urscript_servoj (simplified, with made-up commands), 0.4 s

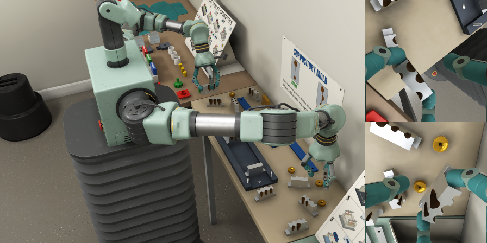R joints 98 36 -126 75 -95 74 -136, 581 -296 99, 0 -1 -100, 86 -52 0, 53, tips 0 -30 145, 34 15 146, -34 15 146. L joints 67 74 -78 110 -101 81 -83, 407 323 124, 0 -42 -91, 0 -91 42, 53, tips 0 31 145, 34 -15 146, -33 -15 146. Torso joints 455. Base. Camera -49 -1193 1164, 16 78 -61, 96 -28 -10
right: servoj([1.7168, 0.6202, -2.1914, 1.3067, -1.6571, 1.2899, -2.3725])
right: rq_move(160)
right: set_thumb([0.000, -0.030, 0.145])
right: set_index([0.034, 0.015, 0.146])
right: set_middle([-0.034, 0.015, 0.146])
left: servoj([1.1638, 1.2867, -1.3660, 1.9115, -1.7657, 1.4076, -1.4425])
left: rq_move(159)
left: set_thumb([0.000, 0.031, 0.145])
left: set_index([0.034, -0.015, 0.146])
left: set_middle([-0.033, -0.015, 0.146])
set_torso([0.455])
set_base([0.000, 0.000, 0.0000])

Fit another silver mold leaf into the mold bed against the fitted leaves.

right: servoj([1.7437, 0.5842, -2.1631, 1.5265, -1.7430, 1.2849, -1.2214])
right: rq_move(186)
right: set_thumb([0.000, -0.030, 0.144])
right: set_index([0.022, 0.012, 0.144])
right: set_middle([-0.022, 0.013, 0.144])
left: servoj([1.1626, 1.2864, -1.3665, 1.9113, -1.7665, 1.4057, -1.4421])
left: rq_move(185)
left: set_thumb([0.000, 0.030, 0.145])
left: set_index([0.023, -0.013, 0.144])
left: set_middle([-0.022, -0.013, 0.144])
set_torso([0.456])
set_base([0.000, 0.000, 0.0002])
